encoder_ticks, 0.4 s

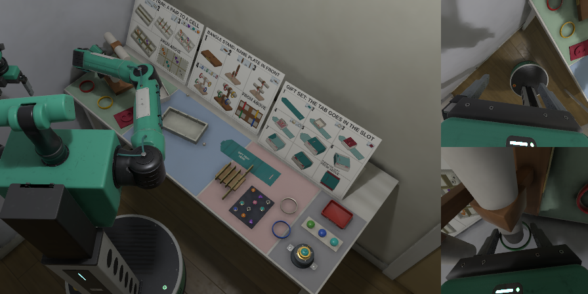R joints 85 -6 -103 56 -136 62 -148, 811 110 91, 74 -4 -68, -48 67 -57, 70. L joints -17 129 29 127 125 -74 48, 419 300 297, 0 0 -100, 0 -100 0, 110. Torso joints 597. Base. Camera -542 -501 1456, 53 2 -85, 2 -100 -1
3019,1983,873,2680,506,2759,370,70,1857,3520,2378,3494,3468,1211,2594,110,597,0,0,2048

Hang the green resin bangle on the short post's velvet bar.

3026,2045,868,2808,480,2802,426,60,1859,3520,2379,3493,3469,1209,2592,110,595,0,0,2048
